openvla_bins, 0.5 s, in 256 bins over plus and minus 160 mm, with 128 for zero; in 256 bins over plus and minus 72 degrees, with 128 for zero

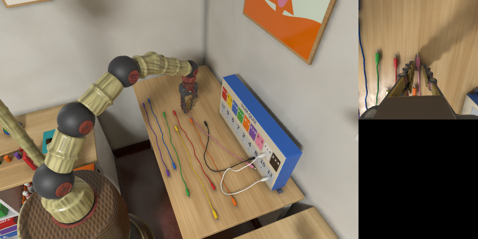R 44 -68 1386, -2 64 77, 90 -32 29, 24. Camera 989, -6 -69 -72

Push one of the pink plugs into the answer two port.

128 132 132 128 128 128 0
